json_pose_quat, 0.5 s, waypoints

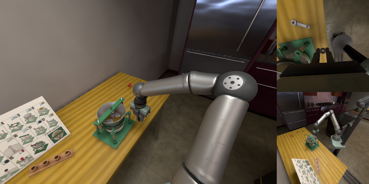R 465 -5 118, 0 0 -100, -78 -62 0, 19. Base. Camera 15 127 702, 75 -21 -62, -26 -96 0
{"arm": {"position": [0.465, -0.005, 0.118], "rotation": [0.002, -0.901, 0.434, 0.000], "gripper": 0.019}, "base": [0.000, 0.000, 0.000]}

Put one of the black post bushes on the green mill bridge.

{"arm": {"position": [0.552, 0.054, 0.220], "rotation": [0.001, -0.901, 0.434, 0.001], "gripper": 0.000}}
